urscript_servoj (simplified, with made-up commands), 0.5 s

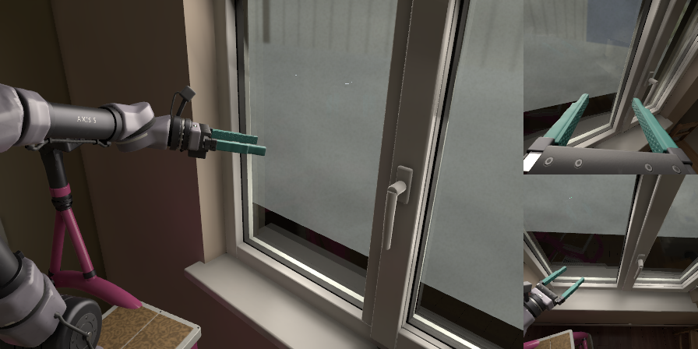R joints -105 -24 -14 134 -111 63 -98, 432 289 1454, 77 60 -23, 63 -77 9, 80. Camera 831 -421 1755, -43 80 -41, 88 47 -1
servoj([-1.8383, -0.4276, -0.2530, 2.3332, -1.9441, 1.1045, -1.7045])
rq_move(0)

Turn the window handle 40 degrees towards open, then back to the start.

servoj([-1.9104, -0.7157, -0.7129, 2.4503, -2.2313, 0.6202, -1.6194])
